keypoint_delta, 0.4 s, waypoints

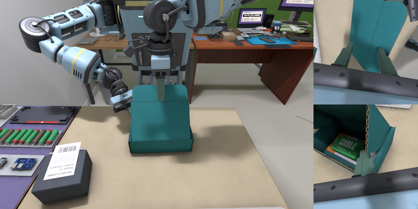R -76 427 445, 53 50 -69, -79 0 -61, 0. L 8 283 425, 1 99 -11, -2 11 99, 54. Base. Camera 1293, -1 62 79, 100 1 0

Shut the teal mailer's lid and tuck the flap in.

R500504499503501504496501499 L499526520499501504500499495 B500500500
